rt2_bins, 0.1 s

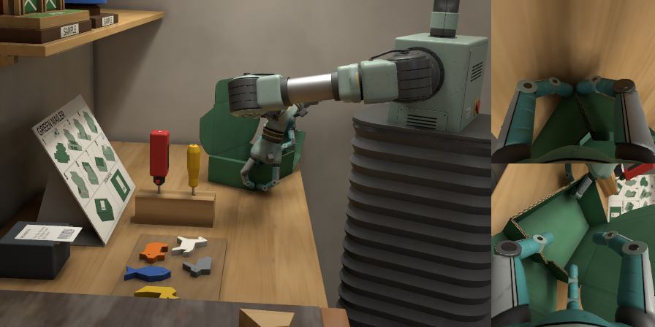R 547 -142 956, 5 85 -53, 86 23 45, 68, tips 0 -42 145, 36 21 145, -37 21 145. L 477 74 872, 20 15 -97, 46 85 23, 9, tips 0 15 131, 8 -5 129, -12 -8 130. Base. Camera -312 1636 1438, 45 -85 -27, -88 -48 5

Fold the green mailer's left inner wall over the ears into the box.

0 128 128 128 128 128 128 121 128 128 127 128 128 128 129 127 128 128 128 128 118 128 125 255 128 127 127 126 129 126 130 129 126 128 128 128
